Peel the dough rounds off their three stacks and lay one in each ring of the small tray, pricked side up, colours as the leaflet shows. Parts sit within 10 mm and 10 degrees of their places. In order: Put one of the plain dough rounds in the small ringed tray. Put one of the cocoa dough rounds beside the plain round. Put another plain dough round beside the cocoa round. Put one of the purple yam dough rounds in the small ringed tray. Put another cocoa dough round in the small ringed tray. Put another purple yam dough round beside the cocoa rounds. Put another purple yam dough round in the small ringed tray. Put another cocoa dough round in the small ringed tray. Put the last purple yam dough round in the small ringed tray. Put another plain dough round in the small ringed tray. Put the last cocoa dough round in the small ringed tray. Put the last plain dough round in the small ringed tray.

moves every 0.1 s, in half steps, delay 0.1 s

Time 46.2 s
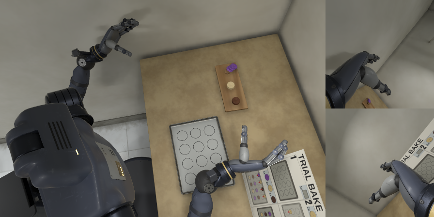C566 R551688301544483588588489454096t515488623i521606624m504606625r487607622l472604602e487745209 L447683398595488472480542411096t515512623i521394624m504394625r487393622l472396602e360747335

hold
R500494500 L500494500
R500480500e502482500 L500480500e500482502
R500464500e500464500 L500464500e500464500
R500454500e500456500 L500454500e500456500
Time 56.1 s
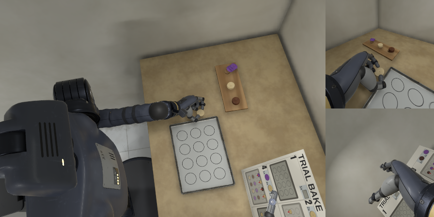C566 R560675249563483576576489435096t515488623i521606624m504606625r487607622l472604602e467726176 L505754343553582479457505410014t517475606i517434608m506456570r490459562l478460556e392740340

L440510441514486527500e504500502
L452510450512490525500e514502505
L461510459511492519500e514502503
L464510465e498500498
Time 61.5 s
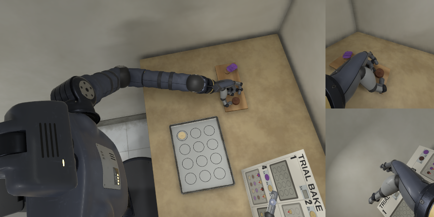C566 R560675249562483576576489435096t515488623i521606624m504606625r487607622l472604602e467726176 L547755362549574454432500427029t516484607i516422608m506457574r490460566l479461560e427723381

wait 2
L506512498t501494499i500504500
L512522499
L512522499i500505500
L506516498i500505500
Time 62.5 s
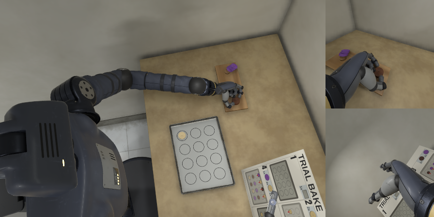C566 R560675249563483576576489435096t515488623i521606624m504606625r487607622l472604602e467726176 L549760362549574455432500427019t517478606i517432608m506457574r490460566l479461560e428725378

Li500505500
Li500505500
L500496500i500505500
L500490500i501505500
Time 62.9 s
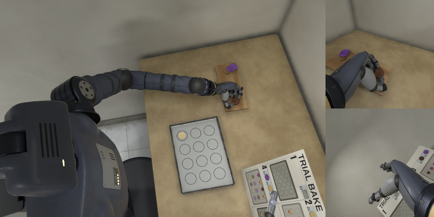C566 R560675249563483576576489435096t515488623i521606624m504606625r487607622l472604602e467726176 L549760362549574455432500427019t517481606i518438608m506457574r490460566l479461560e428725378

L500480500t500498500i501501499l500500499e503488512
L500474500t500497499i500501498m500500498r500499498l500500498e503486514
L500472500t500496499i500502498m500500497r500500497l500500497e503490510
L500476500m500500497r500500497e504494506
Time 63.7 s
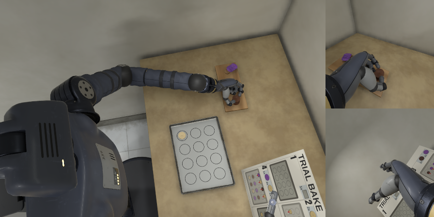C566 R560675249563483576576489435096t515488623i521606624m504606625r487607622l472604602e467726176 L549753362549574455432500427016t517479607i518438608m506457570r490459562l479460556e429722381

L492496493
L481496485
L464498469496498498500
L449498456490496495500
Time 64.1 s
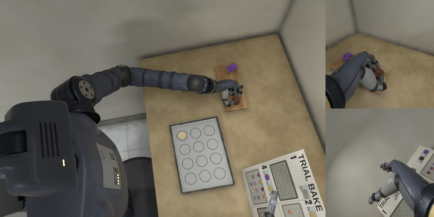C566 R560675249563483576576489435096t515488623i521606624m504606625r487607622l472604602e467726176 L547753360549574455432500427016t517479606i518438608m506457570r490459562l479460556e427723381

L434500443488494495500
L427502434490492495500
L423504430494492498500
L423506430496492502500e439524461
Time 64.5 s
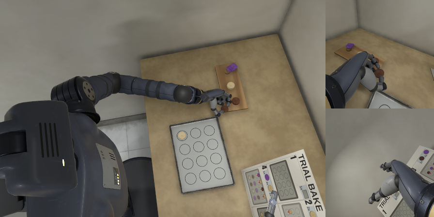C566 R560675249562483576576489435096t515488623i521606624m504606625r487607622l472604602e467726176 L532753346554569452436497423016t517479606i518438608m506457570r490459562l479460556e411731373

L423506432500492506500
L423508432503492510500
L423512430507492517500
L425514430510492521500e472520448
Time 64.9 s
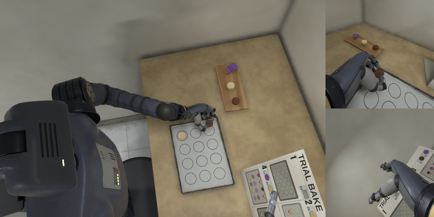C566 R560675249562483576576489435096t515488623i521606624m504606625r487607622l472604602e467726176 L514754332554572456442494419016t517478606i518439608m506457570r490459562l479460556e400736362

L429516433512494523500
L432520439514494523500
L444524448514496521500
L455526457511496519500
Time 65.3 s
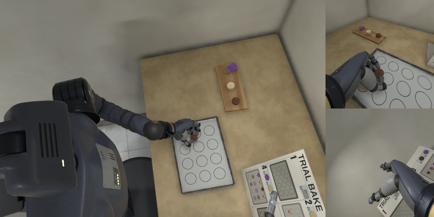C566 R560675249562483576576489435096t515488623i521606624m504606625r487607622l472604602e466726176 L499758318543584466447493415016t517478606i518439608m506457570r490459562l479460556e396739350

L466530469507498511500e490504477
L478532478
L487526489500502502500
L494518496
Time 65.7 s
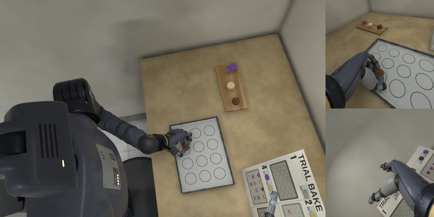C566 R560675249563483576576489435096t515488623i521606624m504606625r487607622l472604602e467726176 L492764313538588471449494414016t517478606i518439608m506457570r490459562l479460556e394740347

hold
hold
hold
L500500500i500501500
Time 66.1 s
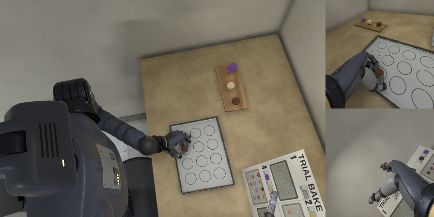C566 R560675249563483576576489435096t515488623i521606624m504606625r487607622l472604602e467726176 L491766312537588470448493415016t517478606i518439608m506457570r490459562l479460556e393739347

Lt500501500i500501500
Lt500502500i500498500
Lt500503500i500497499
Lt499507503i499487500m500500501r500500501l500500501
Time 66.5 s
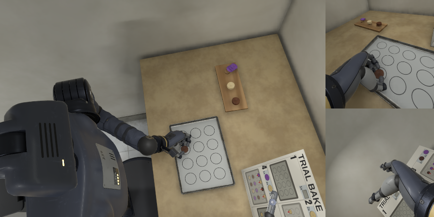C566 R560675249563483576576489435096t515488623i521606624m504606625r487607622l472604602e467726176 L491766312537588470448493415018t517480606i518437608m506457570r490459562l479460556e393739347

Lt498507505i498485500m500500503r500500502l500500502
Lt499504502m500500503
Lt500499498m500500503r500500502l500500502
L502494502
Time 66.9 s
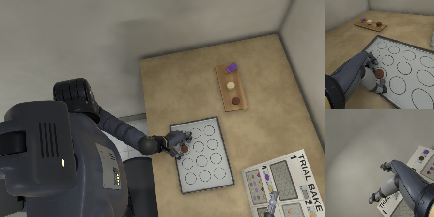C566 R560675249563483576576489435096t515488623i521606624m504606625r487607622l472604602e467726176 L491766312537588470448493415031t516486609i516422608m506457573r490459564l479460558e393739347

L506482506
L516472521496500494500t500499499r500501501l500500501
L531468542493500485500
L545470564487502481500e506482561
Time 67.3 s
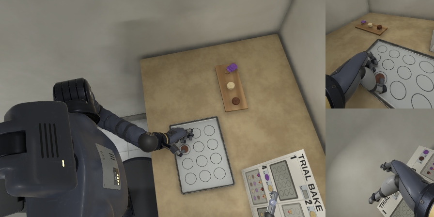C566 R560675249563483576576489435096t515488623i521606624m504606625r487607622l472604602e467726176 L495761317542585468448493415029t516484607i516422608m506457574r491460566l479461559e394739350

L556476578486504477500e506476577
L562484587488504477500e506472575
L564488589490504479500e511472567
L564488587491502483500e519472562
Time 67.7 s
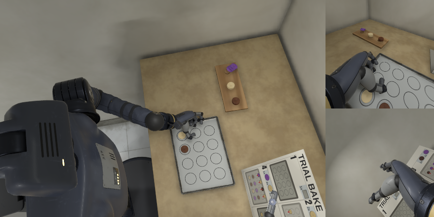C566 R560675249562483576576489435096t515488623i521606624m504606625r487607622l472604602e467725176 L509757335554574459444494417029t516484607i516422608m506457574r491460566l479461559e396733366

L564490587495502486500e528474556
L566494589499504490500
L566496589
L564496589504502498500
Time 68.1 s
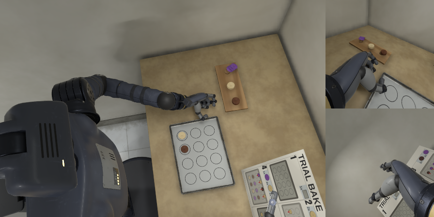C566 R560675249563483576576489435096t515488623i521606624m504606625r487607622l472604602e467726176 L523755354558569456442496419029t516484607i516422608m506457574r491460566l479461559e404727378

L564498587508504503500
L560500583510504505500e557464540
L556500576510502507500e556466534
L547502566508500507500
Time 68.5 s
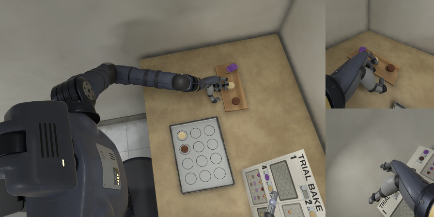C566 R560675249563483576576489435096t515488623i521606624m504606625r487607622l472604602e467725176 L535755370555572458440499420029t516484607i516422608m506457574r491460566l479461559e413722385

L536504551
L525504536
L516506521
L507506511
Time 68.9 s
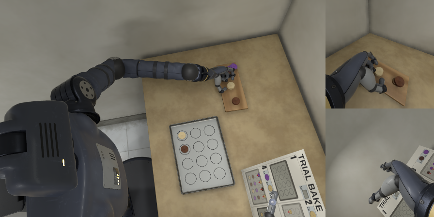C566 R560675249563483576576489435096t515488623i521606624m504606625r487607622l472604602e467726176 L543756381553574459440500420029t516484607i516422608m506457574r491460566l479461559e422718388

L502502504
hold
hold
L508510501t501495500i501505500
L516522501
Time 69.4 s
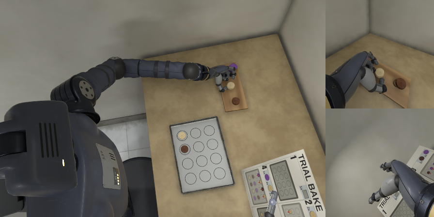C566 R560675249562483576576489435096t515488623i521606624m504606625r487607622l472604602e467726176 L543757381554574460440500420029t516484607i516422608m506457574r491460566l479461559e423718388

L512522501i501505500
L506518498t500497500i500505500
Li500505500
L500504500i500505500
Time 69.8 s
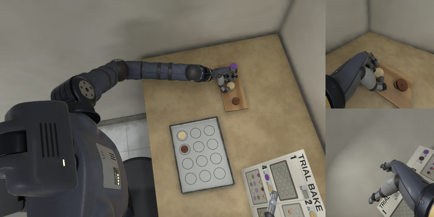C566 R560675249563483576576489435096t515488623i521606624m504606625r487607622l472604602e467726176 L546761381553574460440500420021t517479607i517429608m506457574r491460566l479461559e425719386

Lt501499499i501505500
L500500500t501496499i501505500
Li500503500
Lt500499500i500502499
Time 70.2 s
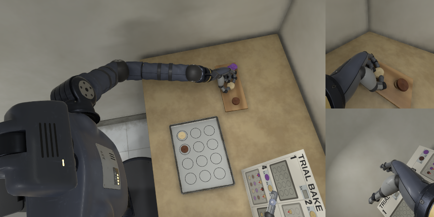C566 R560675249563483576576489435096t515488623i521606624m504606625r487607622l472604602e467726176 L546761381554574460440500420016t517477607i518434608m506457574r491460566l479461559e425719386

L498496500m500500498r500500498l500500498
L500490500t499499499m500500497r500500497
L500480500t500498499i501503499m500500497l500500497
L500474500m500500497r499499498
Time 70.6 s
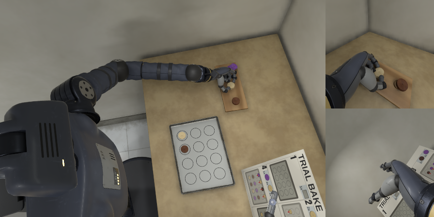C566 R560675249563483576576489435096t515488623i521606624m504606625r487607622l472604602e467726176 L546760381554574460440500420016t517476607i517434608m506457572r491460564l478460558e425719386

L500472500
L500476500
L500486500
hold
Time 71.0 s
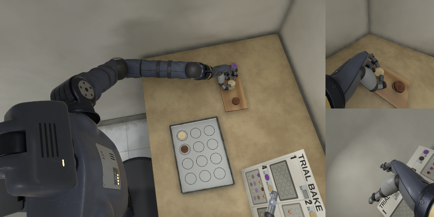C566 R560675249562483576576489435096t515488623i521606624m504606625r487607622l472604602e467726176 L546755381554574460440500420015t517476607i518434608m506457569r490459562l478460556e424718387

hold
L495498492
L487496481500502500500
L478496466498508498500
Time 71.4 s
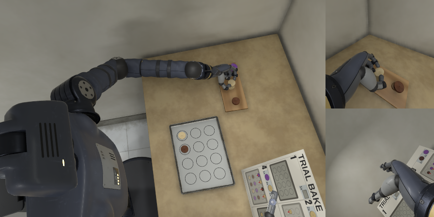C566 R560675249563483576576489435096t515488623i521606624m504606625r487607622l472604602e467726176 L545754380553574460440500420014t517475607i518435608m506457569r490459562l478460556e423718388

L473498456496516498500e475490512
L470500448496524496500e474480522
L466500443496532496500e474474528
L464502443494536496500e478470528
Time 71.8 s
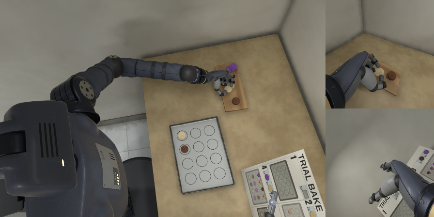C566 R560675249562483576576489435096t515488623i521606624m504606625r487607622l472604602e467726176 L539753370549572451429500429014t517475607i518435608m506457569r490459562l478460556e418715391

L464500443494536496500e486466529
L464500441496536496500e494462530
L464500439498536496500e500460528
L464500439498536496500e508458527
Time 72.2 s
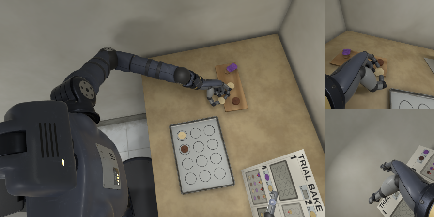C566 R560675249563483576576489435096t515488623i521606624m504606625r487607622l472604602e467726176 L530754356536569437413501451014t517475606i518435608m506457569r490459562l478460556e416707397

L464502441500536498500
L464502441502536498500
L464502441502536498500
L464502441502534498500
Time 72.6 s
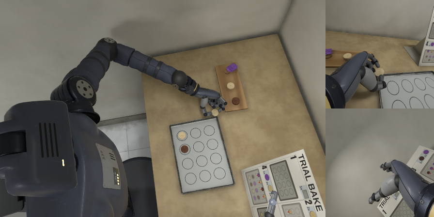C566 R560675249563483576576489435096t515488623i521606624m504606625r487607622l472604602e467726176 L522754343519569430403503476014t517475606i518435608m506457569r490459562l478460556e419699402

L466502439504534498500
L464504439506536498500
L464504439506536498500
L464504439508536499500
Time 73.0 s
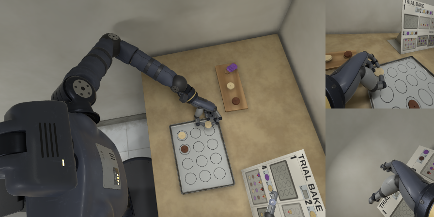C566 R560675249563483576576489435096t515488623i521606624m504606625r487607622l472604602e467726176 L514755330502572430400505502014t517475606i518435608m506457569r490459562l478460556e423698402

L466504441508536499500
L466506441510534499500
L466506441510534499500
L466508443510534499500
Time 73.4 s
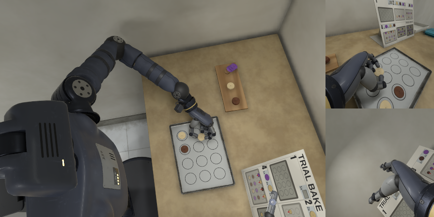C566 R560675249563483576576489435096t515488623i521606624m504606625r487607622l472604602e467726176 L506756318487576436403505525014t517475606i518435608m506457569r490459562l478460556e427700400

L468510445512532499500
L470510446512532499500e539506485
L470510450512530499500
L472514452510522499500
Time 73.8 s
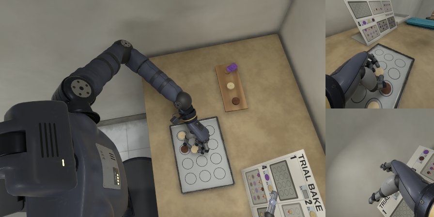C566 R560675249563483576576489435096t515488623i521606624m504606625r487607622l472604602e467726176 L498759305472581449414502551014t517475606i518435608m506457569r490459562l478460556e436703396

L473518454506512500500
L477522462502506500500
L482526473
L489524485
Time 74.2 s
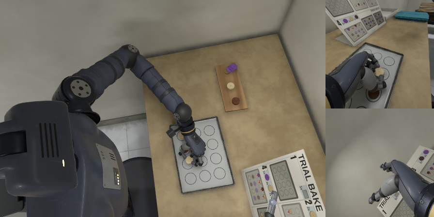C566 R560675249563483576576489435096t515488623i521606624m504606625r487607622l472604602e467726176 L492763296468583456419500559014t517475606i518435608m506457569r490459562l478460556e439707392

L496518494
hold
L498502500
hold
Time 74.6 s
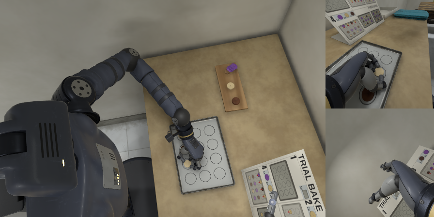C566 R560675249563483576576489435096t515488623i521606624m504606625r487607622l472604602e467726176 L492767295468583455419500559014t517475606i518435608m506457569r490459562l478460556e438708391

L500500500
Li500502499r500500499
Li500501500
Lt500501500i500499500r500500501
Lt500503500i500498500r500500501
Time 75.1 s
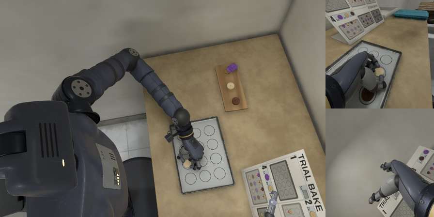C566 R560675249563483576576489435096t515488623i521606624m504606625r487607622l472604602e467726176 L491767295468583455419500559014t517475606i518435608m506457569r490459562l478460556e438708391

Lt500504500i500496500
Lt498510503i498488500m500500502r500500501l500500502
Lt498506501m500500503r500500502
Lm500500504r500500502
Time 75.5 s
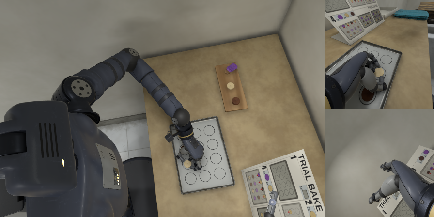C566 R560675249563483576576489435096t515488623i521606624m504606625r487607622l472604602e467726176 L491767295468583455419500559026t516483608i517426608m506457571r490459563l478461557e438708391

Lr500500502l501500501
Lt500500499l501500501
L500498502
L502488506l500500501
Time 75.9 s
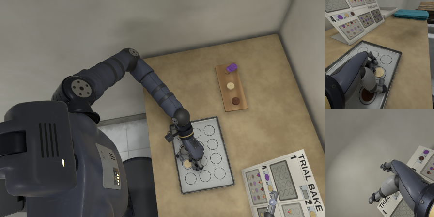C566 R560675249563483576576489435096t515488623i521606624m504606625r487607622l472604602e467726176 L491767295468583455419500559029t516484607i516422608m506457574r490459565l479461559e438708391

L507476513
L514470525498492504500
L521470540495484508500
L526474552493476510500
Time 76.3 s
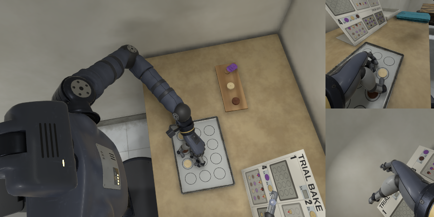C566 R560675249562483576576489435096t515488623i521606624m504606625r487607622l472604602e467726176 L494761300468582452416499554029t516484607i516422608m506457574r490459566l478461559e437705394

L528478554491470511500
L528484556489468513500
L530486556491466513500
L530488556493466514500
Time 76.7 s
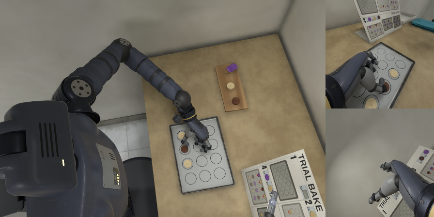C566 R560675249562483576576489435096t515488623i521606624m504606625r487607622l472604602e467726176 L501756312474575439406493532029t516484607i516422608m506457574r490459566l478461559e431701399

L530488556493466514500
L530490558495466514500
L530492558497466512500e485476515
L530492558497464512500
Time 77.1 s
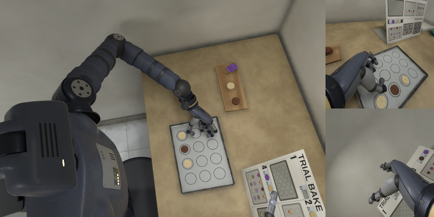C566 R560675249562483576576489435096t515488623i521606624m504606625r487607622l472604602e467725176 L508754325484571431401484507029t516484607i516422608m506457574r490459566l478461559e427696402

L530492558497464512500
L530492560499464512500
L530494558499466512500
L530494558501466512500
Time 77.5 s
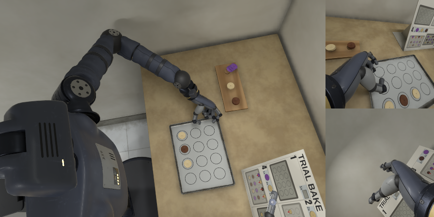C566 R560675249562483576576489435096t515488623i521606624m504606625r487607622l472604602e466725176 L514752336495569427404476484029t516484607i516422608m506457574r490459566l478461559e424694404

L532494559503464512500
L530496558503464512500
L530496558503464512500
L530498558505464512500
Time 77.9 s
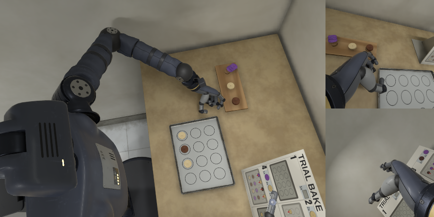C566 R560675249563483576576489435096t515488623i521606624m504606625r487607622l472604602e466725176 L522751351510570429416467456029t516484607i516422608m506457574r490459566l478461559e424692404

L530498556505466510500
L530498556507466511500
L530498556507466513500
L530498556509466513500
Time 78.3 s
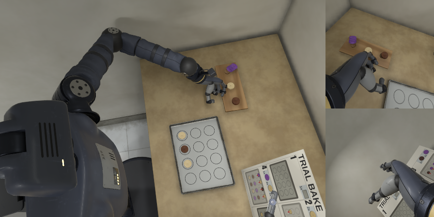C566 R560675249563483576576489435096t515488623i521606624m504606625r487607622l472604602e466725176 L529751364521574437434463435029t516484607i516422608m506457574r490459566l478461559e427692404

L530498554509466513500
L530498554509466513500e535496493
L530500556511466515500
L530502554511466515500
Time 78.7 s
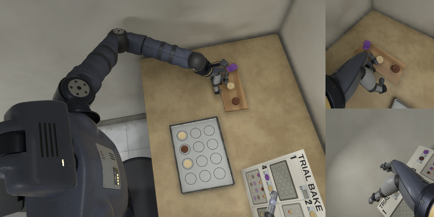C566 R560675249563483576576489435096t515488623i521606624m504606625r487607622l472604602e466725176 L536751377528581449457463418029t516484607i516422608m506457574r490459566l478461559e434692402

L528502552511466513500
L528502554511466513500
L528504554513468513500
L528504552513468515500
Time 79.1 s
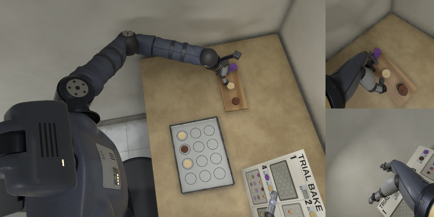C566 R560675249563483576576489435096t515488623i521606624m504606625r487607622l472604602e466725176 L542752389531588463483467407029t516484607i516422608m506457574r490459566l478461559e444693398

L528506550511468513500
L530508554509476511500
L532512557508484507500
L528516552
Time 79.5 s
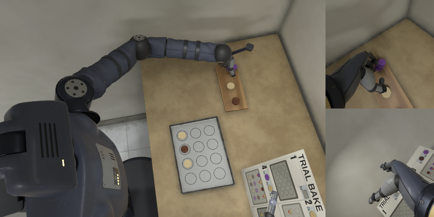C566 R560675249563483576576489435096t515488623i521606624m504606625r487607622l472604602e466725176 L548754400529592474502472404029t516484607i516422608m506457574r490459566l478461559e453692393

L523520544502498500500
L514520529
L507516513
L502510504
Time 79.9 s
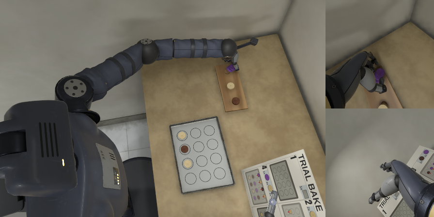C566 R560675249563483576576489435096t515488623i521606624m504606625r487607622l472604602e466725176 L552758409529592475505473404029t516484607i516422608m506457574r490459566l478461559e460693387

hold
hold
hold
L500512498502502500500t501497500i501503500
L502524496504502500500t501495500i501504500
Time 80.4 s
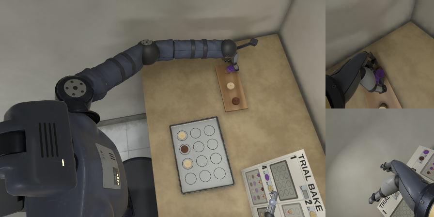C566 R560675249562483576576489435096t515488623i521606624m504606625r487607622l472604602e466725176 L552759409529592476504473404029t516484607i516422608m506457574r490459566l478461559e460693387

L500524494504502500500i501505500
L496516498504502500500t500496500i500505500
L496510498i500505500
Li500505500
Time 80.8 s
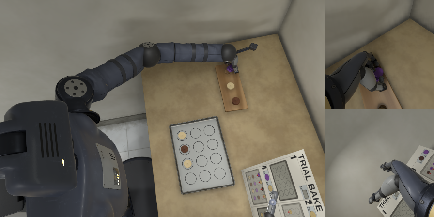C566 R560675249563483576576489435096t515488623i521606624m504606625r487607622l472604602e466725176 L552763408529593478503476403021t516479607i517428608m506457574r490459566l478461559e460695386

Lt501499500i501505500
Lt501497500i501505500
Lt501496500i501505500
Lt500500499i500501499
